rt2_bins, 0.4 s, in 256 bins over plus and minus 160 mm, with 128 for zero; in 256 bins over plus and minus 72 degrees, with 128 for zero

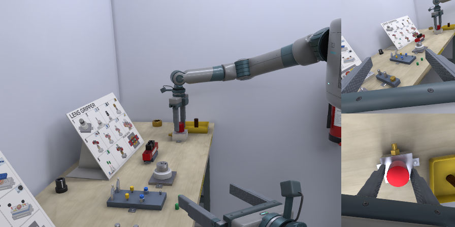R 674 -503 65, 0 0 -100, -44 -90 0, 60. L 578 428 200, 56 -83 -7, -83 -55 -11, 128. Base. Camera 615 1040 551, 7 -96 -26, -100 -6 -5

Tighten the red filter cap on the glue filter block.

0 128 128 128 128 128 128 219 128 128 128 128 128 128 0 128 128 128
